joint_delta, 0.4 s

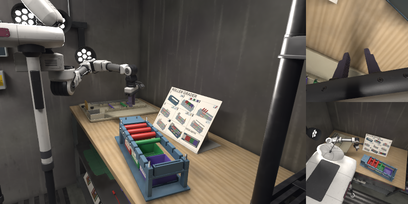R joints -56 103 83 124 80 90 -18, 641 -43 157, 6 5 -100, -78 -62 -8, 34. Torso joints 636. Base. Camera 95 -1160 516, 52 81 -27, 85 -53 4

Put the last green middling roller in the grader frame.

R390465515447529503761500 B500500500
